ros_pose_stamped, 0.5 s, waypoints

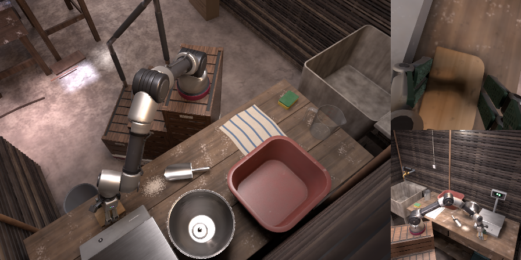R 13 -802 26, -26 -27 -93, -70 71 -1, 80. Camera 506 -1032 1233, -13 49 -86, 98 18 -5
pose: {position: {x: 0.0127, y: -0.8019, z: 0.0257}, orientation: {x: 0.372, y: -0.908, z: 0.076, w: 0.177}}
gripper: {position: 0.0797}

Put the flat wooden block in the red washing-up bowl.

pose: {position: {x: 0.0189, y: -0.7888, z: 0.0846}, orientation: {x: 0.366, y: -0.903, z: 0.076, w: 0.211}}
gripper: {position: 0.0705}
